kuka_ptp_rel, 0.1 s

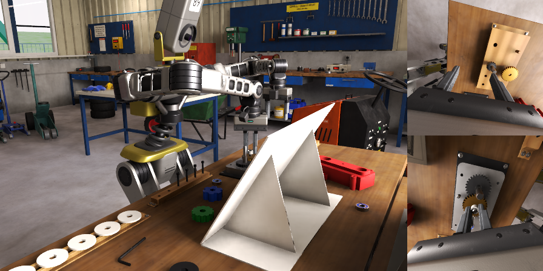R joints 99 11 -103 99 -83 78 -31, 383 22 71, 1 0 -100, -89 -46 -1, 17. L joints 126 82 -119 126 -81 93 -46, 328 331 132, 0 0 -100, 100 1 0, 70. Torso joints 380. Base. Camera 944 -956 412, -60 76 -25, 79 61 -2

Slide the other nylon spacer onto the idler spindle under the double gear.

R: PTP_REL {A1 -0.22, A2 -0.04, A3 -0.19, A4 -0.03, A5 -0.25, A6 -0.21, A7 0.03}
R: GRIP(0.0)
